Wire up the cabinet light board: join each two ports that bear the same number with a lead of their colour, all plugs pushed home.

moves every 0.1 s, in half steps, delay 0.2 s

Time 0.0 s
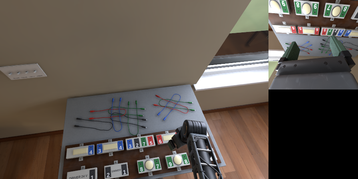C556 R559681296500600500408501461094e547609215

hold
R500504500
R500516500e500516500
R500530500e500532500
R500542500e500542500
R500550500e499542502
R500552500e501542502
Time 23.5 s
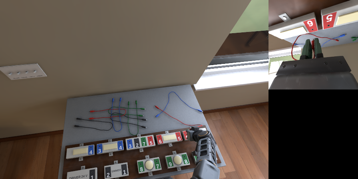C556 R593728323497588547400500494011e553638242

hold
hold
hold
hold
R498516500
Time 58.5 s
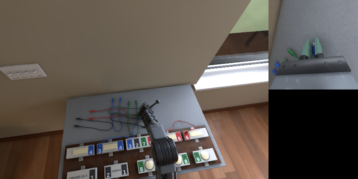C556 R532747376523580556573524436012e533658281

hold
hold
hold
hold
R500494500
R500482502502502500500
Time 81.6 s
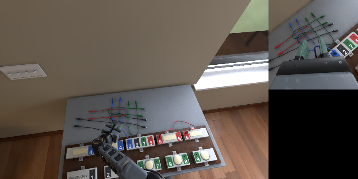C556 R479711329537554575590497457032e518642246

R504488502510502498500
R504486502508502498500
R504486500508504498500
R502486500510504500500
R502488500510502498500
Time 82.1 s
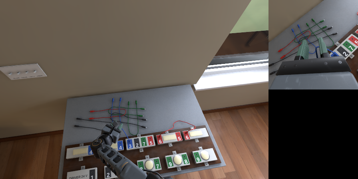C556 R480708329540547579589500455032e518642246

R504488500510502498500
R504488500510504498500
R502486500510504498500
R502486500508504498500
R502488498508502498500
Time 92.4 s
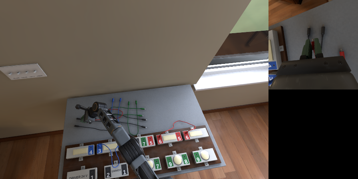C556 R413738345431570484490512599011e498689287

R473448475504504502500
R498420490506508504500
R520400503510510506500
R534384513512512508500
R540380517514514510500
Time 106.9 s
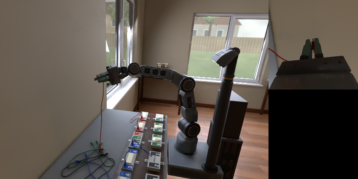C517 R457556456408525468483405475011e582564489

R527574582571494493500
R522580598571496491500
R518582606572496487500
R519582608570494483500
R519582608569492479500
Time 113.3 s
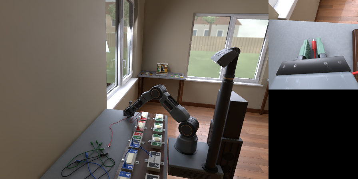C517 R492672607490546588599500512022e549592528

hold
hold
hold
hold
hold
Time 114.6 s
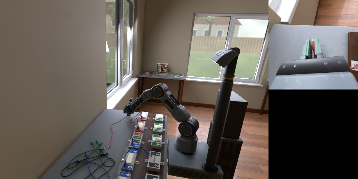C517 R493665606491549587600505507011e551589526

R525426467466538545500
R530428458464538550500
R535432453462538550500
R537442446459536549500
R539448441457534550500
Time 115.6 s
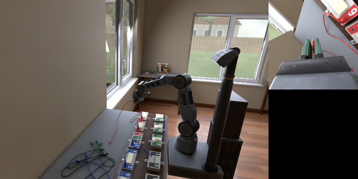C517 R511633580475587543546550426011e583565507

R543542438447538532500
R534556449449538530500
R525562460453538524500
R515562476463530516500
R508556487476520510500
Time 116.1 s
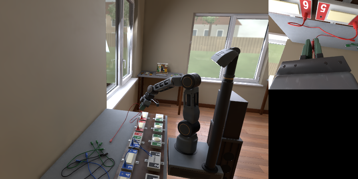C517 R522643563455589513503516401011e594563499

R504540494489510504500
R503524497496504501500
R502512499
hold
hold
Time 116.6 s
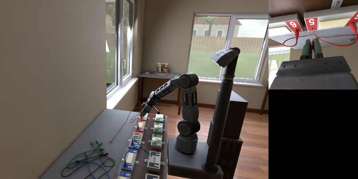C517 R524654560451587506489500401011e592563503

hold
hold
hold
R501516497
R501532497501500502500
R502534499
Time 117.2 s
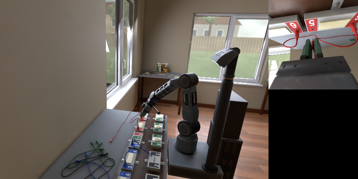C517 R524654560451587506489500401011e592563503

R502528499
R502522499
R500518500
R500516500
R500516500
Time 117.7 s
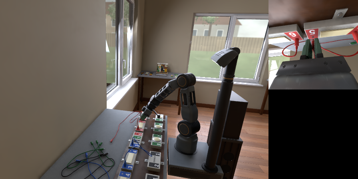C517 R524662560450586506489500401011e589564507

hold
hold
R500506500
hold
R500506500499498498500
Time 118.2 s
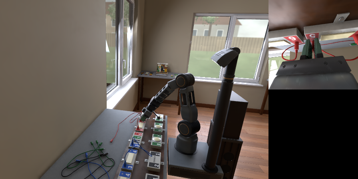C517 R524665560449586506489500401011e588565508

R499508503499488498500
R499512503499478498500
R499514503499474498500
R499514503500476500500
R500514500500496500500
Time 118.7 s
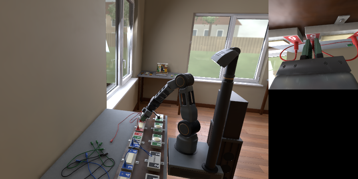C517 R524665560449586501498500400011e587565510

R500514500499516498500
R499516498501526496500
R499516498501526496500
R501516497499518498500
hold
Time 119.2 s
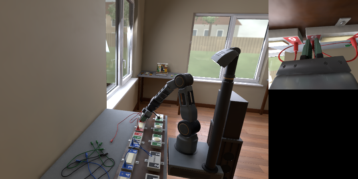C517 R524666560449586502497500400011e586565511

R500516500
hold
R500516500498500494510
R500508500
R500502500
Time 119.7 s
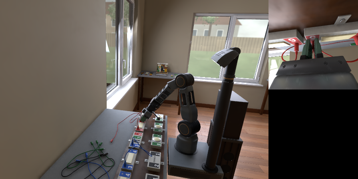C517 R524666560448585506489500401011e587565509

R502500499
hold
R502494499
R503486501
R506472500
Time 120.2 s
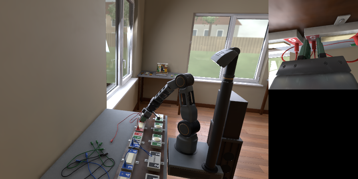C517 R524666560450586505489500401021e587565509

R510460499499502503500
R504446494495508504500
R494438489487516506540
R477430476475524513500
R459424465461532517500
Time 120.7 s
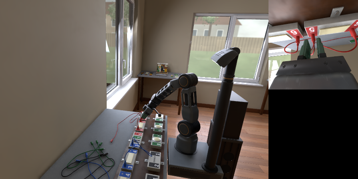C517 R526657559449586505487498401021e592563503

R444430451452536514500
R433440442444534510500
R426452436438530504500
R423466433436526496500
R425482432436524490500
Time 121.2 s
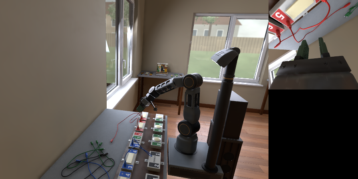C517 R514638548439579491462460417037e596562497

R427496431436520483500
R430510435437518476500
R433520438437518470500
R438528440441518467500
R441536444445518461500
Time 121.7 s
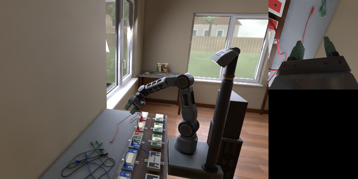C517 R494634530444571458439430462061e584565505

R447544448448516458500
R453550452450516456500
R459556459450516451500
R463558464454516450500
R469556470462516454500
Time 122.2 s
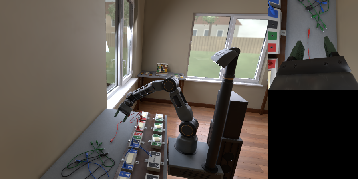C517 R479644515460561432413451507061e564574513

R479550475467514458500
R487538485477510470500
R493524492486506482500
R499510496493502492500
hold
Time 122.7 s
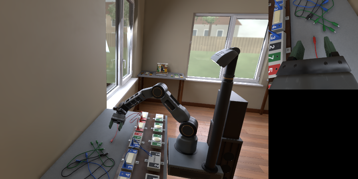C517 R471658507473549417404496529061e548587518

hold
hold
R496508493500498500461
R493518485
R489530474500496500500
R489538466501494502500
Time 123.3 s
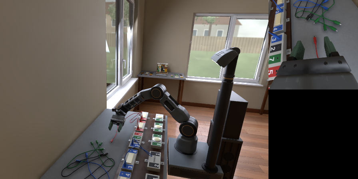C517 R471659506474547415404500529061e546589518

R490538470501494502500
R492534477500496500500
R496528487
R499524490
R502516493
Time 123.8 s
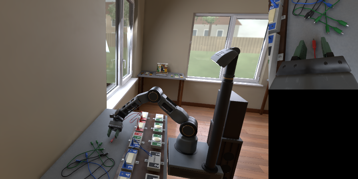C517 R468669499478547414403500525041e541594517

R501510496
R499506498
hold
R500500500500500500478
hold
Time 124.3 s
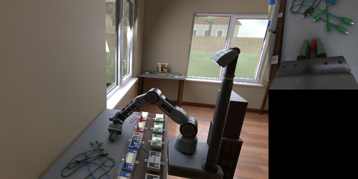C517 R468673497478547414403500525022e539596516

hold
hold
hold
hold
hold
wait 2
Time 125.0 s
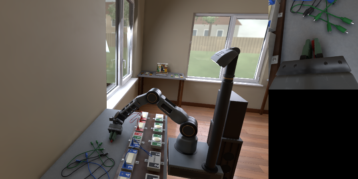C517 R468673497478547414403500525011e539596516

hold
R500494500
R500484500502500499500
R503470501506498500500
R507458502513494500500
R516448503527488498500
R527444504543484496500
R540444508558482498500
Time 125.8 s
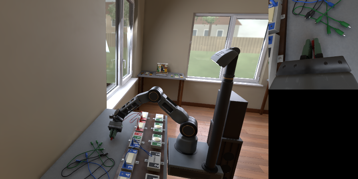C517 R469667497480551416403499523011e542592515

R549444515568480501500
R557446519572480501500
R564450521573480503500
R570454521571480506500
R575460524572478508500
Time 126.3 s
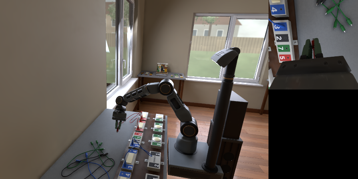C517 R480652500491588454400492504011e559574504

R582472524570476508500
R586486524568472509500
R582508524563468507500
R570526519556466505500
R551542513540470501500
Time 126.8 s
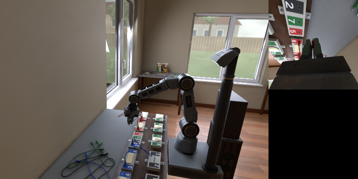C517 R501643507485598516404490476011e587563494

R532548506525478500500
R516540503514488498500
R506526500
R502512499500500500500
hold
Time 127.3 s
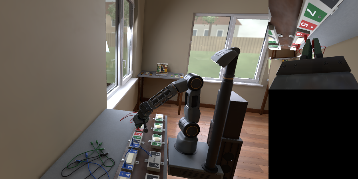C517 R513652510476587543412500452011e595562493

hold
hold
hold
hold
hold
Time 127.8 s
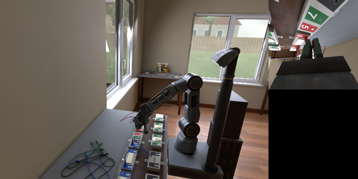C517 R513654510476587543412500452011e594562493

hold
hold
hold
R498518501
R498534501503500501500
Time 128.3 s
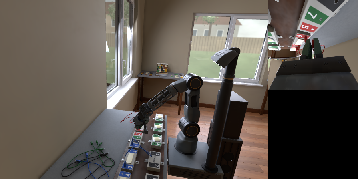C517 R513654510476587543412500452011e594562493

R498536501
R500528500
R500522500
R500518500
R500516500
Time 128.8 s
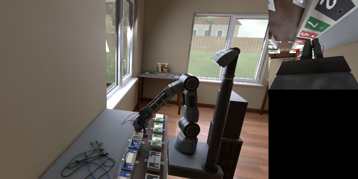C517 R513662510476586544412500452011e589563492

R500514500
R501512502
R501508502
hold
hold
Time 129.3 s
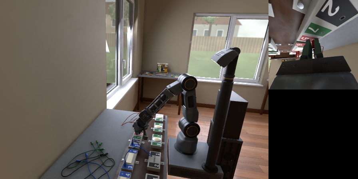C517 R513664510475586545412500452011e586563492

hold
R501510502499488498500
R501512502499476498500
R501512502497472499500
R501512502497476499500
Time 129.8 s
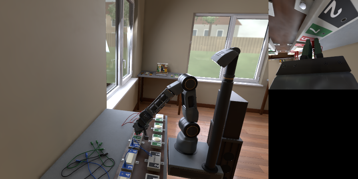C517 R513665510473586543415500447011e586563492

R501512502500496500500
R500514500499516498500
R497516499499526496500
R497516499497526499500
R500516500497516499500
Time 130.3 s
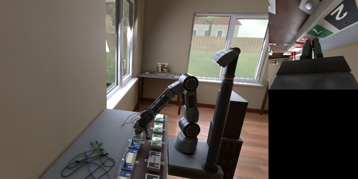C517 R513666510471586542418500443011e588563493

R500516500
R500516500497502497500
hold
R500516500497500497510
R500508500
R500502500
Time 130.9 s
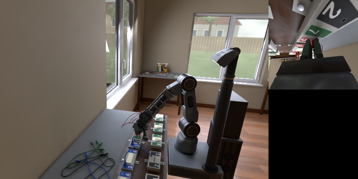C517 R513666510475585545412500452011e585564492

R500500500
hold
R502494499
R503484497
R504470492
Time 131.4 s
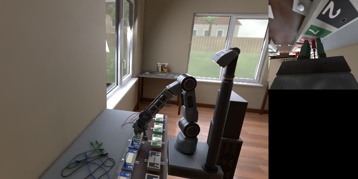C517 R513666510476586544412500452021e585564492

R503458489500498500500
R501452485504488499500
R499452484508476497500
R492454482513458496500
R487458479522444495500
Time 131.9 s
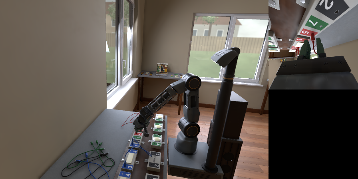C517 R514657508474586544414501448021e593563493

R484464476525436494500
R480468473527434493500
R479470469531434492500
R479472467533436491500
R478474465533436491500
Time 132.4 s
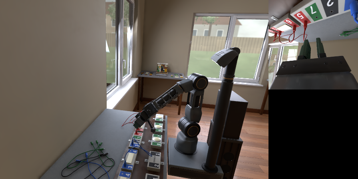C517 R510645501456579543452519414021e603562494

R478474465535438491500
R479476463537440490500
R479478463541440491500
R477480461542440493500
R476484459542440493500
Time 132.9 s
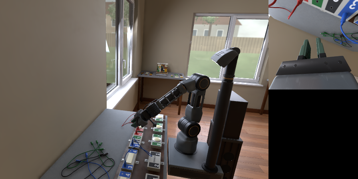C517 R504638492439570536509551415021e606563495

R479486461544442492500
R478486459546444491500
R478488459546444493500
R477492457546444493500
R478494459549446494500
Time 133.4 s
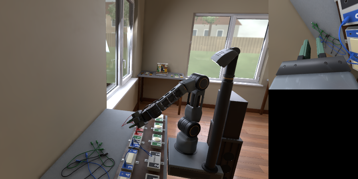C517 R498633481427563526551576460021e604562495

R477496457551446496500
R477498457551448496500
R478500459549450496500
R478506459551448496500
R478508459551448496500
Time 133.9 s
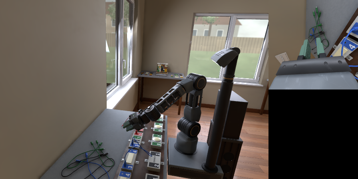C517 R492632469419557515559576527021e599562493

R480510458552450498500
R480514458552450500500
R481518462552452498500
R482522466554452497500
R486526469550454498500
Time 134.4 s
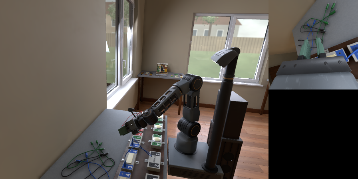C517 R486634457417555503533545583021e591563489

R489526474544460498500
R492520484534470499500
R497512491519482500500
R499506496508492499500
hold
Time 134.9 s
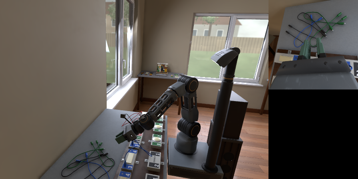C517 R482641449418557496498504600021e584564485

hold
R487496511499508503540
R466492524499520504540
R434494543503538508540
R413502560503552509540
